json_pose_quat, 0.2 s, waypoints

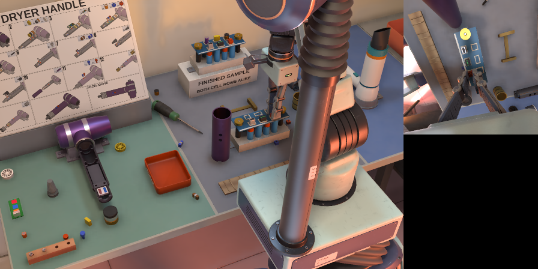R 383 -89 102, 0 0 -100, 100 0 0, 12. Base. Camera -633 562 1125, 67 -29 -68, -39 -92 0
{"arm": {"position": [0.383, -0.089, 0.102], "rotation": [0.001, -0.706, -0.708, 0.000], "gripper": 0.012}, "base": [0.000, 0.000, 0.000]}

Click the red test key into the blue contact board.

{"arm": {"position": [0.382, -0.089, 0.096], "gripper": 0.000}}
